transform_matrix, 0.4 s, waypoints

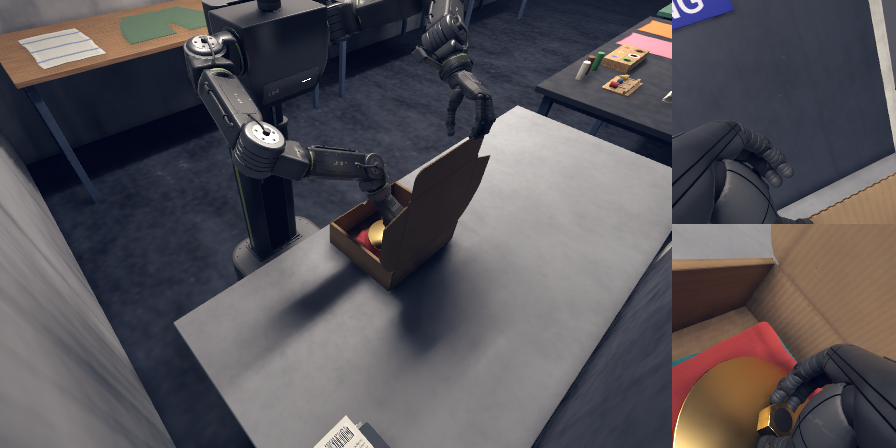R 548 9 42, 0 0 -100, 99 17 0, 25, tips 12 21 104, 20 57 105, 5 59 105, -9 36 47, -18 35 43. L 660 21 402, 28 -42 -86, -95 0 -31, 36, tips 13 -15 105, 18 -63 105, 3 -64 105, -10 -64 102, -23 -66 92. Base. Camera 963 -601 796, -51 48 -71, 67 74 1
right matrix: -0.170 0.985 0.004 0.548 0.985 0.170 -0.002 0.009 -0.003 0.003 -1.000 0.042; gripper: 0.025; thumb: 0.012 0.021 0.104; index: 0.020 0.057 0.105; middle: 0.005 0.059 0.105; ring: -0.009 0.036 0.047; little: -0.018 0.035 0.043
left matrix: -0.134 -0.951 0.280 0.660 -0.906 0.004 -0.423 0.021 0.401 -0.310 -0.862 0.402; gripper: 0.036; thumb: 0.013 -0.015 0.105; index: 0.018 -0.063 0.105; middle: 0.003 -0.064 0.105; ring: -0.010 -0.064 0.102; little: -0.023 -0.066 0.092
base: 0.000 0.000 0.000

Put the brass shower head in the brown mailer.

right matrix: -0.171 0.985 0.003 0.548 0.985 0.171 -0.002 0.009 -0.003 0.003 -1.000 0.041; gripper: 0.036; thumb: 0.012 0.014 0.104; index: 0.020 0.065 0.105; middle: 0.005 0.065 0.105; ring: -0.009 0.035 0.048; little: -0.018 0.034 0.044
left matrix: -0.136 -0.951 0.278 0.660 -0.906 0.006 -0.422 0.021 0.400 -0.310 -0.863 0.401
